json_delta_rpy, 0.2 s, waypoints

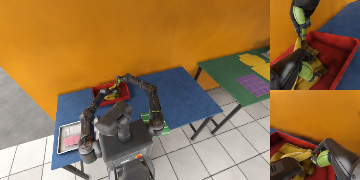R 725 -114 910, 6 43 -90, 100 -6 3, 0, tips 15 38 124, 17 53 124, 7 45 62, -10 43 56, -22 41 51. L 646 -72 822, -8 -25 -97, -87 49 -5, 26, tips 15 -18 124, 15 -75 125, 7 -44 74, -10 -40 66, -21 -39 60. Base. Camera -273 36 1909, 63 -22 -74, -35 -94 -2

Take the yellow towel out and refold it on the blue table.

{"right": {"position": {"x": -0.1, "y": 0.1, "z": 0.1}, "thumb": {"thumb_x": 1.0, "thumb_y": 9.8, "thumb_z": -3.1}, "index": {"index_x": 1.0, "index_y": -8.1, "index_z": -3.2}, "middle": {"middle_x": 0.0, "middle_y": 0.0, "middle_z": 0.4}, "ring": {"ring_x": -0.2, "ring_y": 0.3, "ring_z": -0.3}, "little": {"little_x": 0.7, "little_y": -0.8, "little_z": 0.7}}, "left": {"position": {"x": 0.0, "y": 0.1, "z": -1.0}, "thumb": {"thumb_x": -0.1, "thumb_y": -0.3, "thumb_z": 0.0}, "index": {"index_x": 0.0, "index_y": 0.2, "index_z": 0.0}, "middle": {"middle_x": 0.0, "middle_y": 0.4, "middle_z": -0.6}, "ring": {"ring_x": 0.0, "ring_y": 0.1, "ring_z": 0.0}, "little": {"little_x": 0.6, "little_y": 0.0, "little_z": -0.8}}, "base": {"forward": 0.0, "left": -0.1, "turn_left": 0.0}}
